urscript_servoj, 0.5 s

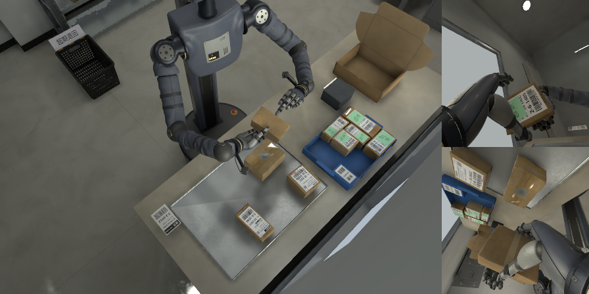R joints 46 17 -20 84 95 -99 136, 544 -28 287, -8 99 15, -25 12 -96, 93, tips 16 -10 124, 21 98 126, 4 98 126, -12 98 122, -28 99 105. L joints 18 39 -25 112 150 -29 -81, 496 69 317, 29 -93 -24, -27 16 -95, 96, tips 15 21 118, 21 -114 119, 4 -115 121, -13 -116 117, -28 -112 96. Torso joints 703. Base. Camera 1068 -475 1426, -43 20 -88, 50 87 -4
servoj([0.7957, 0.3040, -0.3475, 1.4615, 1.6497, -1.7316, 2.3821]) # right
rq_move(8) # right
set_thumb([0.016, -0.010, 0.124]) # right
set_index([0.021, 0.098, 0.126]) # right
set_middle([0.004, 0.098, 0.126]) # right
set_ring([-0.012, 0.098, 0.122]) # right
set_little([-0.028, 0.099, 0.105]) # right
servoj([0.3158, 0.6830, -0.4278, 1.9471, 2.6161, -0.5144, -1.4134]) # left
rq_move(0) # left
set_thumb([0.015, 0.021, 0.118]) # left
set_index([0.021, -0.114, 0.119]) # left
set_middle([0.004, -0.115, 0.121]) # left
set_ring([-0.013, -0.116, 0.117]) # left
set_little([-0.028, -0.112, 0.096]) # left
set_torso([0.703])
set_base([0.000, 0.000, 0.0000])

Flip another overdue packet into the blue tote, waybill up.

servoj([0.7964, 0.3015, -0.3486, 1.4620, 1.6495, -1.7296, 2.3846]) # right
rq_move(48) # right
set_thumb([0.013, 0.013, 0.128]) # right
set_index([0.020, 0.081, 0.127]) # right
set_middle([0.004, 0.091, 0.126]) # right
set_ring([-0.012, 0.092, 0.122]) # right
servoj([0.3129, 0.6842, -0.4247, 1.9483, 2.6176, -0.5156, -1.4142]) # left
set_ring([-0.013, -0.115, 0.116]) # left
set_little([-0.028, -0.113, 0.096]) # left
set_base([0.000, 0.000, -0.1992])
